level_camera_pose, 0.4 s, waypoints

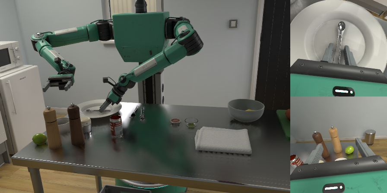R -428 356 1174, -2 13 -99, -100 1 2, 90. L -255 527 1333, -70 71 1, 1 -1 100, 30. Camera 549, -1 33 94, 100 4 0
R393589544498513401400501502090 L436632583430571501501499600030

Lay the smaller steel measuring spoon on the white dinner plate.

L436629583430571501501500600030
